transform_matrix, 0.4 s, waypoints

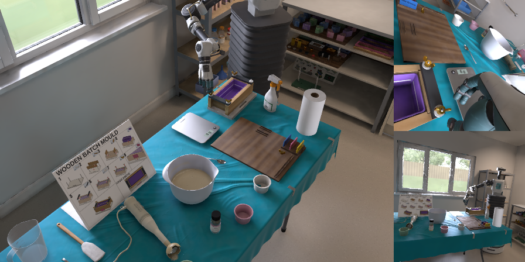R 422 -521 148, 1 0 -100, 98 -20 1, 32, tips 15 23 124, 24 70 125, 7 70 125, -10 40 66, -22 39 59. Base. Camera 2084 -1157 1434, -70 24 -67, 32 95 0
matrix: 0.198 0.980 0.011 0.422 0.980 -0.198 -0.003 -0.521 -0.001 0.012 -1.000 0.148; gripper: 0.032; thumb: 0.015 0.023 0.124; index: 0.024 0.070 0.125; middle: 0.007 0.070 0.125; ring: -0.010 0.040 0.066; little: -0.022 0.039 0.059
base: 0.000 0.000 0.000

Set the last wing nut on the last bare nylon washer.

matrix: 0.234 0.972 0.014 0.422 0.972 -0.234 0.000 -0.528 0.003 0.014 -1.000 0.150; gripper: 0.033; index: 0.024 0.071 0.125; little: -0.021 0.039 0.060
